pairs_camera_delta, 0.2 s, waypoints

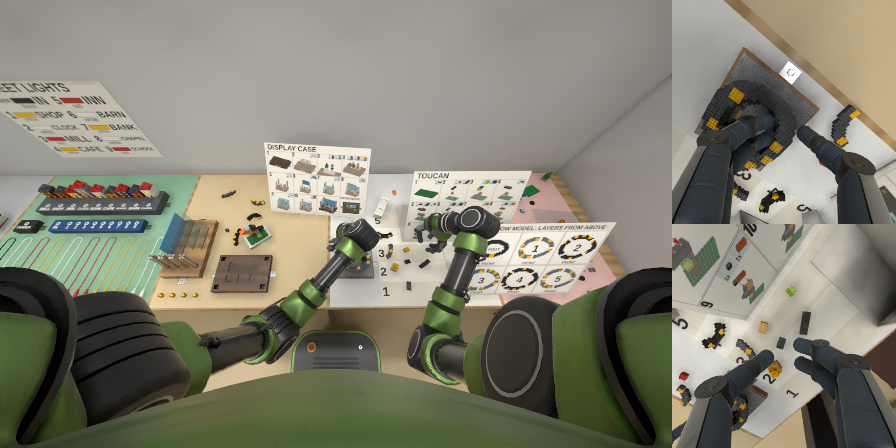R 320 69 799, 0 51 86, 71 61 -36, 21, tips 0 -20 145, 12 19 146, -12 18 147. L 41 103 866, 1 54 84, -55 -70 45, 26, tips 0 23 146, 12 -19 147, -12 -20 148. Base. Head 0 59. Camera 854, 0 -51 -86

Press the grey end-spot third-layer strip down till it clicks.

R: position x=+0 y=+0 z=+0 rotation rx=+0.0 ry=+0.1 rz=+0.0 grip=+1 thumb thumb_x=+0 thumb_y=+0 thumb_z=+0 index index_x=+0 index_y=+0 index_z=+0 middle middle_x=+0 middle_y=+0 middle_z=+0 | L: position x=+0 y=-1 z=-1 grip=-1 thumb thumb_x=+0 thumb_y=-1 thumb_z=-1 index index_x=+0 index_y=+0 index_z=+0 middle middle_x=+0 middle_y=-1 middle_z=-1 | base forward=+0 left=+0 turn_left=+0.0
